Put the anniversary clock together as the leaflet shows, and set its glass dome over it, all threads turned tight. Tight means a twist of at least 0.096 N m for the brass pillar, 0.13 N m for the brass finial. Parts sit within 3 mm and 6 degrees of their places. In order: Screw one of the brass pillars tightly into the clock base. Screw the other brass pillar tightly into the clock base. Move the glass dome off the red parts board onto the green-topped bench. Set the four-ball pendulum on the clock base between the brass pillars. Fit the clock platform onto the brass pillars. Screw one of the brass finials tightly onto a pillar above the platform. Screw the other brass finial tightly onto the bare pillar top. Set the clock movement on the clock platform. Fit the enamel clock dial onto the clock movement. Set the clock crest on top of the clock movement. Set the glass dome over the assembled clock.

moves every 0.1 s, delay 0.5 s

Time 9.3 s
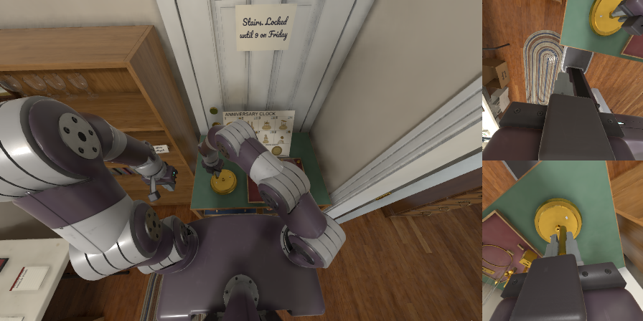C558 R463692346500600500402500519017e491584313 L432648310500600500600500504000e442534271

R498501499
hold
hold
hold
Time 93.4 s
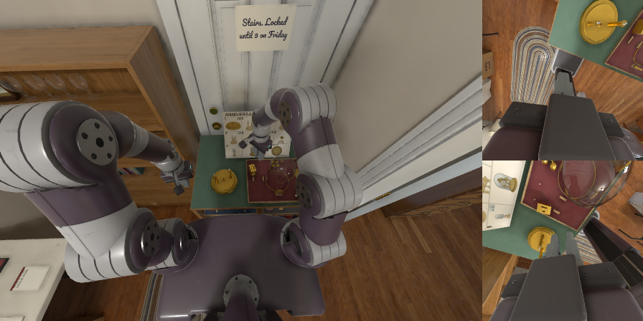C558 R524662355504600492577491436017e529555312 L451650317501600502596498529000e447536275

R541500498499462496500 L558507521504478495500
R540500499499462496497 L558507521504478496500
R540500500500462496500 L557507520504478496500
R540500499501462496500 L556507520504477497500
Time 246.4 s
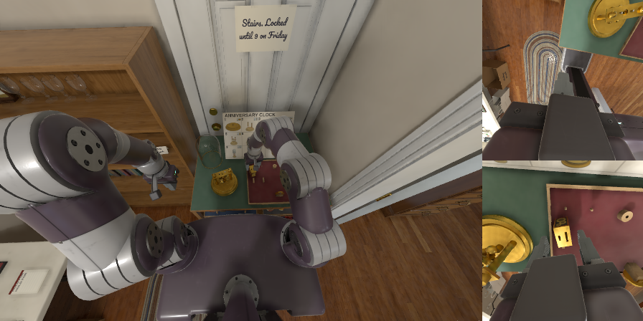C559 R514707367500600500597500526058e523591329 L433648310500600500600500504000e444536268

R499508496500500499487
R499516494500500499485
R499517495
R499513497
R499507498
R499502499
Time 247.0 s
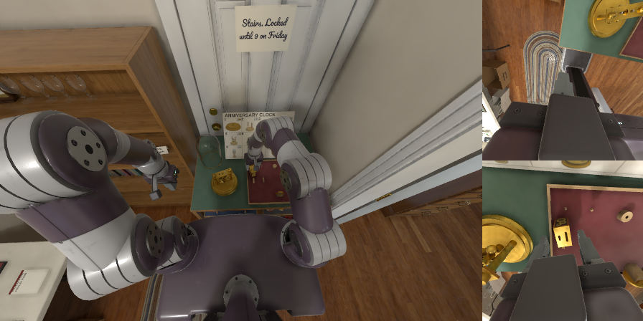C559 R514707367499600500597501526058e523591329 L433648310500600500600500504000e444536268

hold
R499500499500500500477
hold
hold
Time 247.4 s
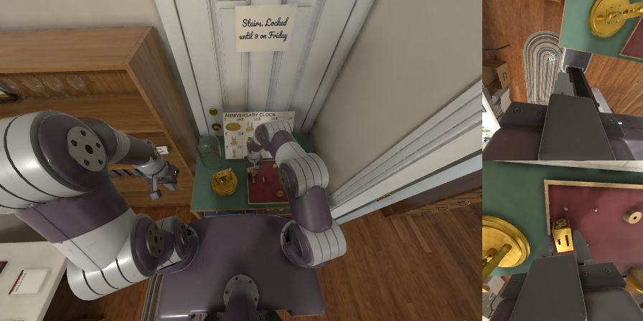C559 R515714366500600500597500526043e522597330 L433648310500600500600500504000e444536268

R499501498
hold
hold
R498492498
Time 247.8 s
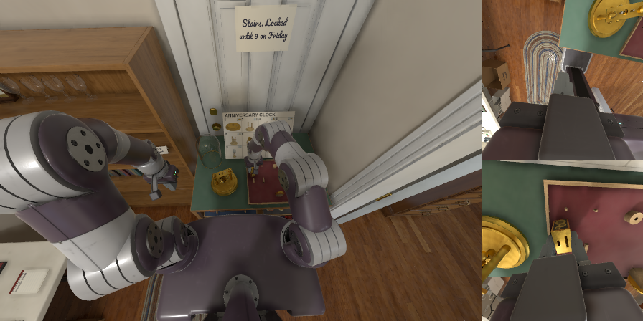C559 R515713366500600500597500526032e523597330 L433648310500600500600500504000e444536268

R497480498500499499500
R490466498500492500500
R481457495500482500500
R470453493500472499500
R462454492500464499500
R458455491499460500500
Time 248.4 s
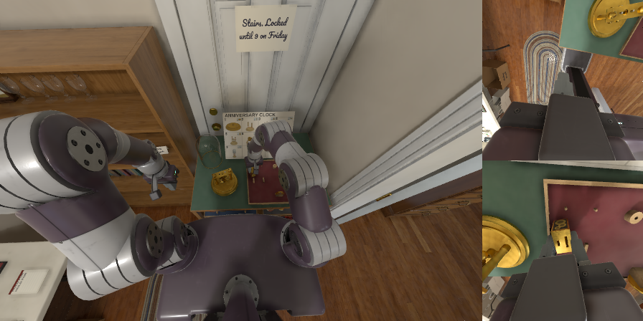C559 R515711366500600500597500526032e522593329 L433648310500600500600500504000e444536268

R457454491499460500500
R457455491500460500500
R458455491500460500500
R458455491500460500500
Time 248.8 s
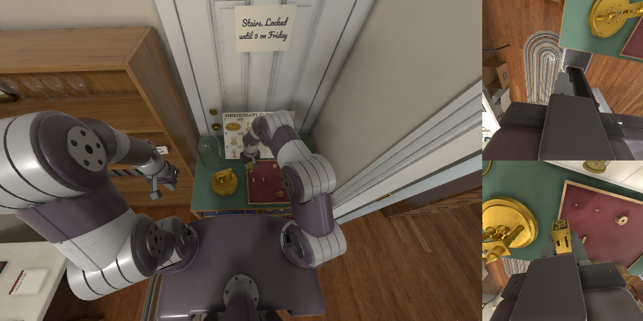C559 R507696364500600501588499548032e519582324 L433648310500600500600500504000e444536268

R458456491500460500500
R461464492500461500500
R465475493500463500500
R472496494500474500500
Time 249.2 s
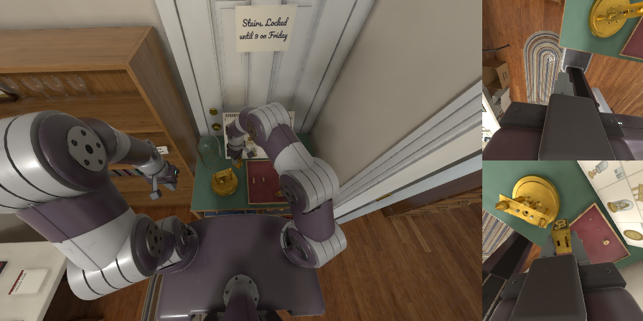C559 R489674359500600501539499592032e510568313 L434648310500600500600500504000e444536268

R480516496500485500500
R488534497
R495541498500498500500
R498536499
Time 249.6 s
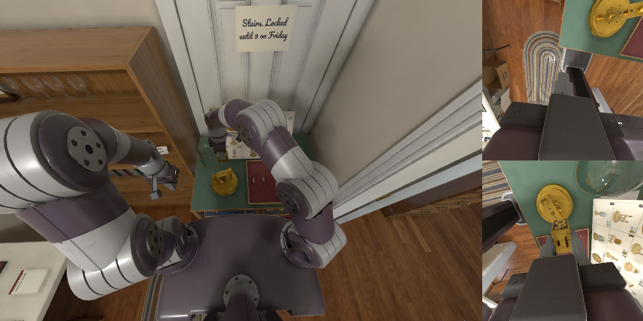C559 R473657356500600501482499598032e505564308 L434648310500600500600500504000e444536269

R499524500
R499512499
R499505498
hold
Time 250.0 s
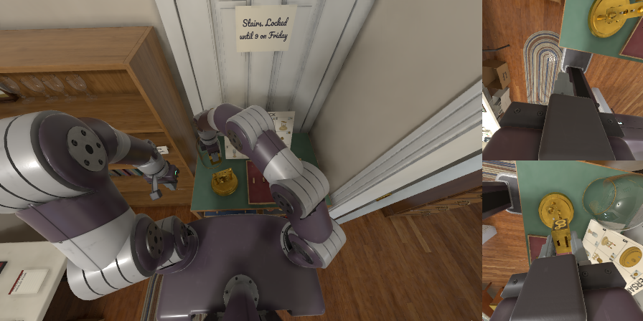C559 R466666354501600500463500593032e500572310 L434648310500600500600500504000e444536268

hold
hold
hold
hold
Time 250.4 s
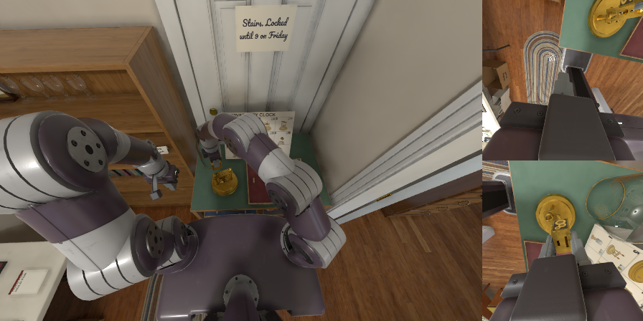C559 R466675354501600500463500593032e499575311 L434648310500600500600500504000e444536268

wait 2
R504500495
R510501490
R513505487500501500500
R514509487
R509512491
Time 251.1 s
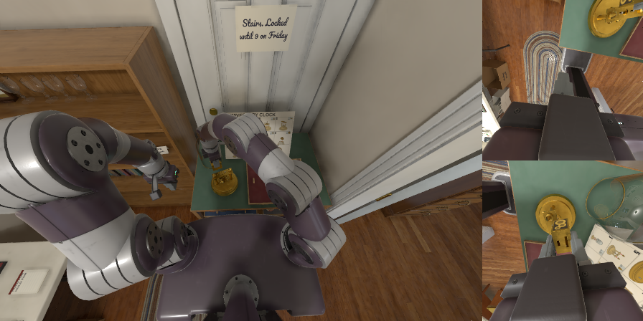C559 R466675354500600500463500593032e499576312 L434648310500600500600500504000e444536268

R502513496
hold
R498503499
hold
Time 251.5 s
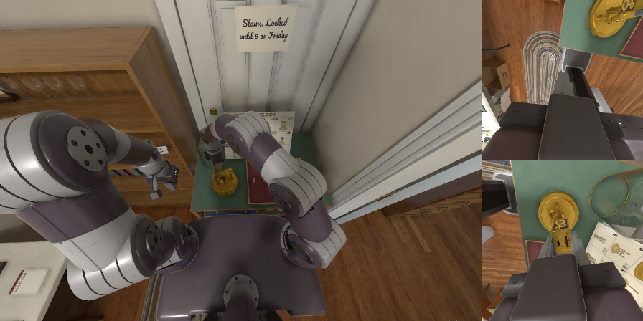C559 R471676351500600501464499593032e501572310 L434648310500600500600500504000e444536268

hold
hold
R498502499
R498504499
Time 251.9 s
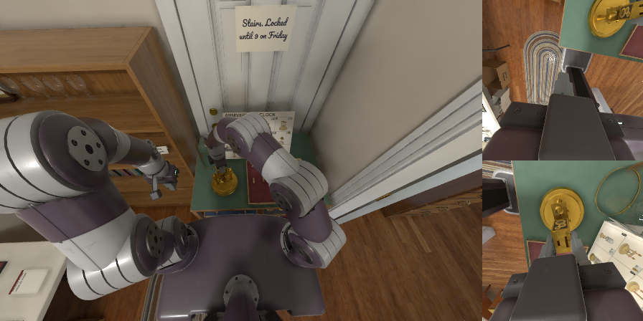C559 R472680349500600501464500593032e501574311 L434648310500600500600500504000e444536268

R498505499
R498505499
R498506498
R498506498
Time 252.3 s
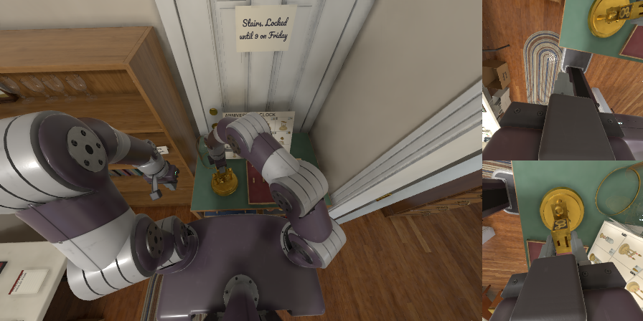C559 R472681349500600501464500593032e501574311 L434648310500600500600500504000e444536268

R498506498
R498505498
R498506498
R498508498
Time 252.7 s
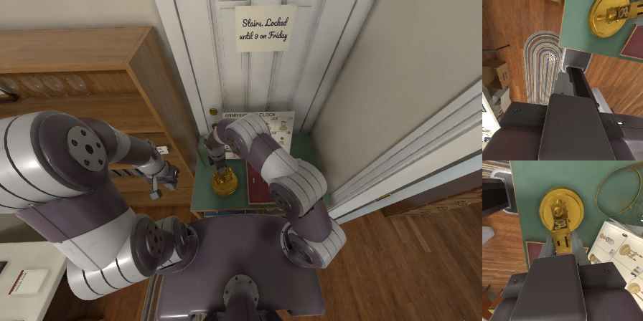C559 R472682350501600501464499593032e500575311 L434648310500600500600500504000e444536268

R498500499 L497501499
hold
hold
R498500498
